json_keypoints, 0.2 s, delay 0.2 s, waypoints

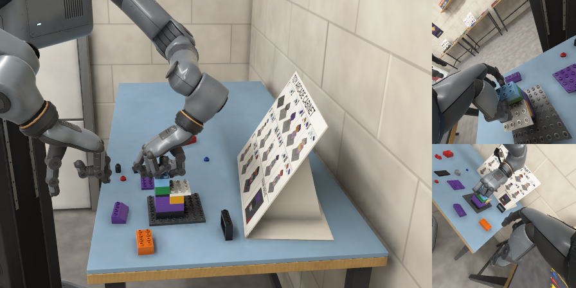R 418 -328 193, 0 0 -100, 64 76 0, 52, tips 17 0 124, 28 93 125, 6 44 75, -13 40 67. L 439 -82 95, 0 1 -100, 74 67 1, 19, tips 16 -21 107, 26 -69 109, 6 -45 63, -14 -43 56. Base. Camera 954 -977 617, -36 85 -39, 92 40 2
{"right": {"points": [417.7, -328.3, 313.2, 394.8, -355.9, 193.1, 441.4, -300.6, 193.2], "thumb": [16.6, -0.5, 123.5], "index": [27.8, 92.8, 124.9], "middle": [5.6, 43.8, 74.8], "ring": [-13.1, 40.3, 66.6]}, "left": {"points": [439.0, -83.9, 214.6, 453.1, -69.1, 94.8, 424.2, -95.5, 94.5], "thumb": [15.7, -21.4, 107.1], "index": [26.0, -69.2, 108.8], "middle": [5.6, -44.9, 63.1], "ring": [-13.6, -43.0, 56.1]}, "base": [0.0, 0.0, 0.000]}

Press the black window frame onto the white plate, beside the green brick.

{"right": {"points": [417.8, -328.0, 312.4, 394.7, -356.1, 192.2, 442.2, -299.9, 192.5], "thumb": [16.8, -0.4, 122.8], "index": [27.9, 92.9, 124.8], "middle": [5.6, 43.7, 74.4], "ring": [-13.2, 40.3, 66.7]}, "left": {"points": [460.7, -84.3, 266.3, 478.8, -52.4, 146.6, 441.3, -113.2, 146.1], "thumb": [16.5, 2.5, 124.0], "index": [27.7, -93.1, 125.1], "middle": [5.6, -44.1, 72.5], "ring": [-13.4, -40.5, 65.5]}, "base": [0.0, 0.0, 0.001]}
